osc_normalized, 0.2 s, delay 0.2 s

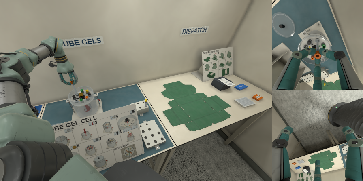R 308 -459 1346, 0 0 -100, 0 100 0, 142, tips 0 -82 147, 71 41 147, -71 41 147. L 369 722 1115, 0 0 -100, 62 78 0, 12, tips 0 13 146, 11 -7 146, -13 -7 146. Base. Head 33 40. Camera 95 47 1550, 64 41 -65, 54 -84 0

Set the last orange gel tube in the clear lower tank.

[0.000, 0.000, 0.000, 0.000, 0.000, 0.000, -1.00, 0.000, 0.000, 0.000, 0.000, 0.000, 0.000, 0.000, 0.000, 0.000, -0.001, 0.003, -0.173, 0.000, 0.000, 0.000, 1.00, 0.000, 0.000, 0.000, 0.000, 0.000, 0.000, 0.000, 0.000, 0.000, 0.000, 0.000, 0.000, 0.000, 0.000]
